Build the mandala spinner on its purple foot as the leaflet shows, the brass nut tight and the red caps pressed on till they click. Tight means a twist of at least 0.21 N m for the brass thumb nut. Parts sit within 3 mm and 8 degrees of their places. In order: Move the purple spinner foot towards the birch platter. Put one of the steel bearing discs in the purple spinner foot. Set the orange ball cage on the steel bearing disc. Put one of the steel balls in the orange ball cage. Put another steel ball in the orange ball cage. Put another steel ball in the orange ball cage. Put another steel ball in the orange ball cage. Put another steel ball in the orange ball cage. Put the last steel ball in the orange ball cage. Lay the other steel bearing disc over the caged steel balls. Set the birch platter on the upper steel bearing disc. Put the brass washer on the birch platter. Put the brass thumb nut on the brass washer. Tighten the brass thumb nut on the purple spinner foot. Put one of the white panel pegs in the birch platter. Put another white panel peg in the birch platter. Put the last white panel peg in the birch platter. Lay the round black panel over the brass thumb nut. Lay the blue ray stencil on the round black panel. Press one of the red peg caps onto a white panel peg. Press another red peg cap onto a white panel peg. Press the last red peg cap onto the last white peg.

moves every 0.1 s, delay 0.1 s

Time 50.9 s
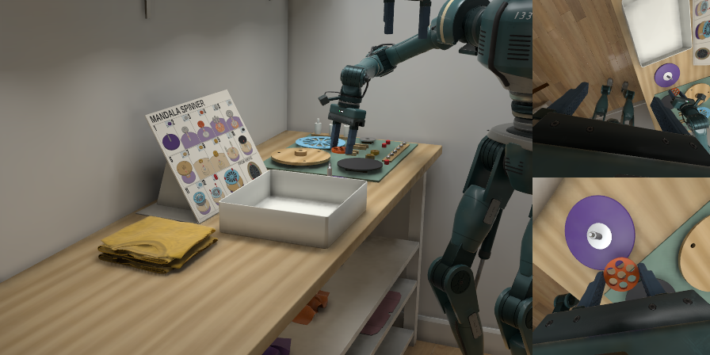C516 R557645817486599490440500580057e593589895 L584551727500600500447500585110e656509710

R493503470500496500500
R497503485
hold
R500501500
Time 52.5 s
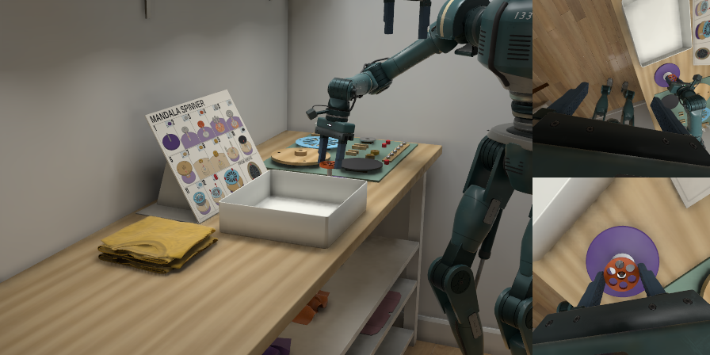C516 R548651801487598489436500577057e587600875 L584551727500600500447500585110e656509710

R500515500
R500521501
R501525501
R501516501
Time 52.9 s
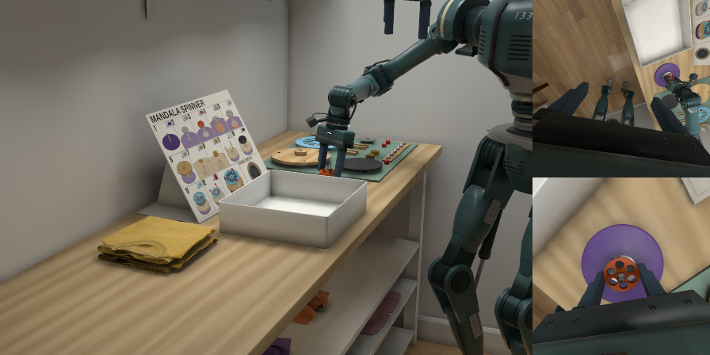C516 R548658801486598489436500577057e588601875 L584551727500600500447500585110e656509710

R501512500
R501511500
R501507501
hold
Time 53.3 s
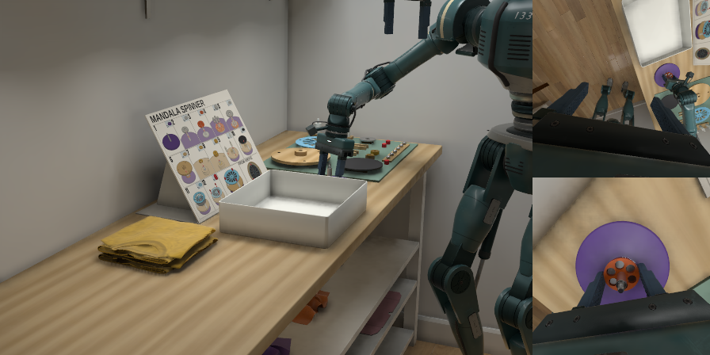C516 R548663801486598489436499577057e589603874 L584551727500600500447500585110e656509710

hold
R501501501500500499511
hold
hold
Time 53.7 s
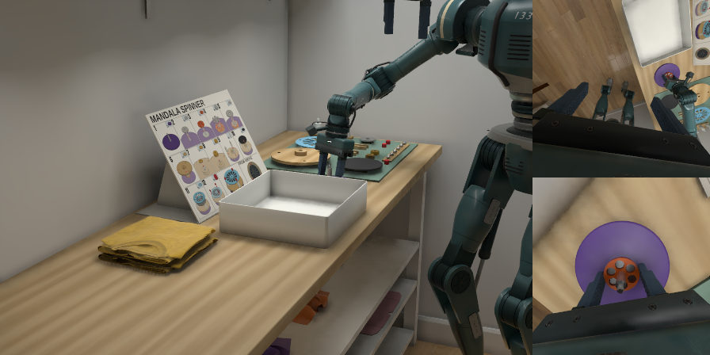C516 R548663801487599489436500577062e589603874 L584551727500600500447500585110e656509710

hold
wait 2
R499487500500500500460
R500474500
R504469505501498500500
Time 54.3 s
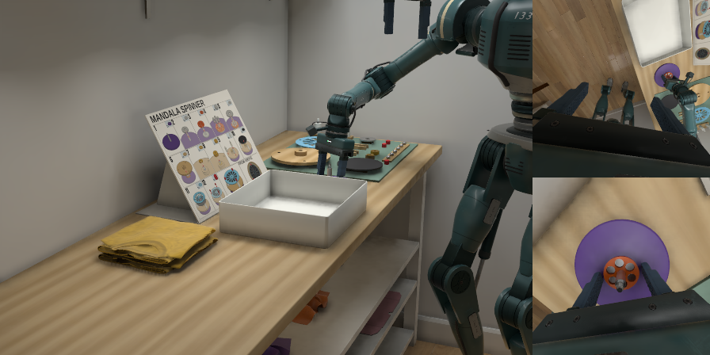C516 R548662801487599489436500577066e589602874 L584551727500600500447500585110e656509710

R510473513501496499500
R519481526502494499500
R527489537502492498500
R532496543502491498500
